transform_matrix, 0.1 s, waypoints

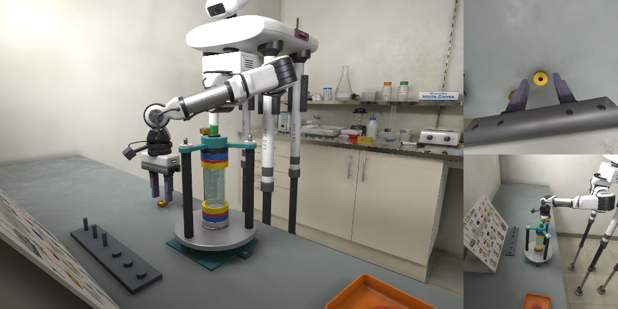R 637 128 34, 0 0 -100, 5 -100 0, 46. Base. Camera 1073 735 302, -76 -62 -20, -63 78 0
matrix: 0.999 0.049 0.003 0.637 0.049 -0.999 -0.003 0.128 0.003 0.003 -1.000 0.034; gripper: 0.046
base: 0.000 0.000 0.000

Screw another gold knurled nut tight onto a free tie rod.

matrix: 0.998 0.059 0.004 0.637 0.059 -0.998 -0.003 0.129 0.004 0.003 -1.000 0.025
